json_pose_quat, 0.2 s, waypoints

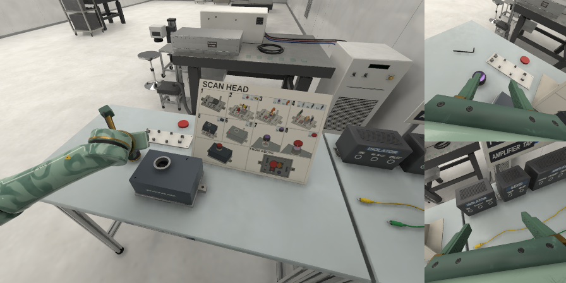R 431 -568 186, 72 -26 -65, -34 -94 0, 110. L 544 281 143, 77 22 -60, 28 -96 0, 62. Base. Camera 144 4 532, 72 5 -69, 7 -100 0
{"right": {"position": [0.431, -0.568, 0.186], "rotation": [0.074, 0.894, -0.155, 0.413], "gripper": 0.110}, "left": {"position": [0.544, 0.281, 0.143], "rotation": [0.063, -0.885, -0.126, -0.443], "gripper": 0.062}, "base": [0.000, 0.000, 0.000]}

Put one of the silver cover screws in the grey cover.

{"right": {"position": [0.431, -0.567, 0.187]}, "left": {"position": [0.544, 0.282, 0.143], "rotation": [0.062, -0.885, -0.127, -0.443]}, "base": [-0.007, 0.035, -0.053]}
